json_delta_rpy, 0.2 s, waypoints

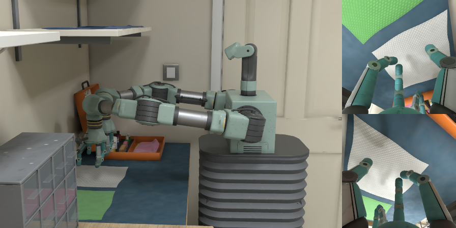R 633 -68 85, 0 0 -100, -100 3 0, 47, tips 0 -71 147, 10 6 147, -10 5 147. L 638 90 85, 0 0 -100, 100 -4 0, 47, tips 0 70 147, 10 -6 146, -10 -6 146. Base. Camera 264 1723 643, 4 -98 -21, -100 -4 0

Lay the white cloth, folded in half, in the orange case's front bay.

{"right": {"position": {"x": -0.9, "y": -0.3, "z": -15.3}, "rotation": {"roll": 0.0, "pitch": 0.1, "yaw": -0.4}, "thumb": {"thumb_x": 0.0, "thumb_y": 0.6, "thumb_z": -0.2}, "index": {"index_x": -0.2, "index_y": -0.1, "index_z": 0.0}, "middle": {"middle_x": -0.1, "middle_y": 0.0, "middle_z": 0.0}}, "left": {"position": {"x": 1.1, "y": -0.3, "z": -15.3}, "rotation": {"roll": 0.0, "pitch": 0.1, "yaw": -0.5}, "thumb": {"thumb_x": 0.0, "thumb_y": -0.4, "thumb_z": -0.3}, "index": {"index_x": 0.1, "index_y": 0.0, "index_z": 0.0}, "middle": {"middle_x": -0.1, "middle_y": 0.0, "middle_z": 0.0}}}
